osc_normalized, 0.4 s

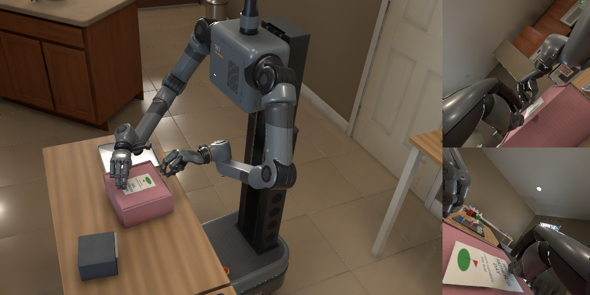R 556 50 110, 33 62 -71, 35 62 71, 10, tips 17 33 124, 25 61 125, 6 60 125, -13 40 66. L 395 61 115, 79 4 -62, -62 9 -78, 10, tips 17 -34 123, 25 -61 124, 6 -61 124, -13 -40 67. Base. Camera 850 1164 1129, -42 -68 -60, -87 49 5

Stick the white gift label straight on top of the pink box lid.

[-0.018, -0.004, -0.006, 0.000, 0.000, 0.000, 0.63, 0.000, 0.000, 0.000, 0.000, 0.000, 0.000, 0.000, 0.000, 0.000, 0.000, 0.000, 0.000, -0.066, 0.054, -0.224, -0.092, 0.077, 0.020, 1.00, 0.007, -0.087, -0.028, -0.006, 0.048, -0.014, 0.000, 0.046, -0.017, 0.000, -0.002, -0.019, 0.000, 0.000, 0.000]
